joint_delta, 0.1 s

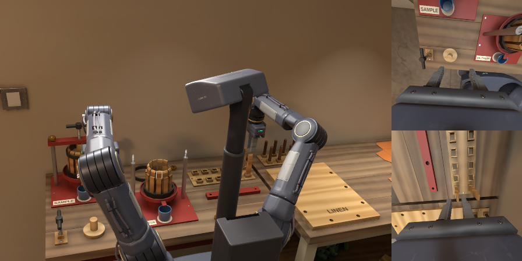R joints 31 31 41 68 -39 91 -83, 519 -345 153, 0 0 -100, 100 0 0, 24. L joints 6 -7 10 101 -19 88 5, 331 284 212, 0 0 -100, -1 -100 0, 62. Torso joints 429. Base. Camera -809 387 988, 83 -30 -46, -31 -95 7

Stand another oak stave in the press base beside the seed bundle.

R515511489536492451508500 B500500500
